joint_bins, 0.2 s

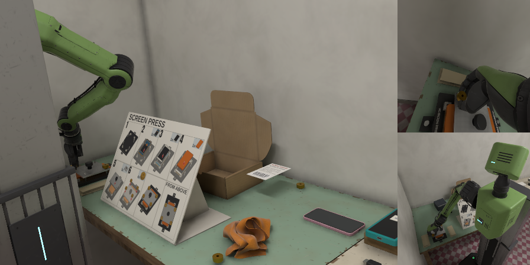R joints -42 47 110 -47 76, 260 -416 50, -3 3 -100, 80 -60 -5, 18, tips 14 32 124, 24 65 125, 6 63 124, -10 40 65. Torso joints 809. Base. Camera -1047 456 528, 60 -76 -26, -80 -60 -10

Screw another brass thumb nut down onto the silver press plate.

152 107 130 62 173 3 129 133 125 127 126 127 128 126 127 128 128 127 128 128 128 128
